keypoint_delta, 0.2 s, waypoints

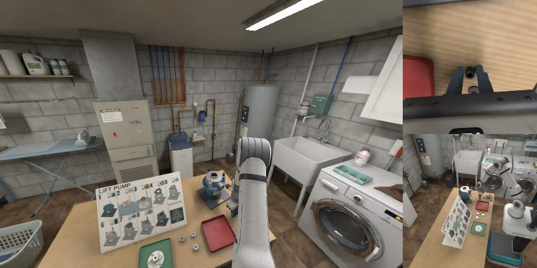R 203 764 561, 0 100 0, 84 0 54, 24. Base. Camera 780, 0 39 92, 100 0 0

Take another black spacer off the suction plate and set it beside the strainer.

R500493501500501498500501498 B500500500
